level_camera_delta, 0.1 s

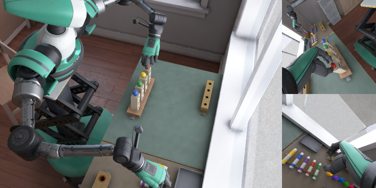R 56 965 389, 0 100 0, 95 0 -30, 41, tips 16 19 124, 24 75 125, 6 75 125, -10 41 66, -21 39 59. L 39 993 1003, 0 100 0, 31 0 95, 15, tips 15 -31 125, 24 -60 125, 7 -64 125, -10 -40 66, -21 -39 59. Base. Camera 1157, 1 78 63, 100 -1 0

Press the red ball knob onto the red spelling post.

R500500500500500500501t500500500i500500500r500500500l500500500 L500497500500500500491t500495500i500505500m500505500r500500500l500500500 B500500500
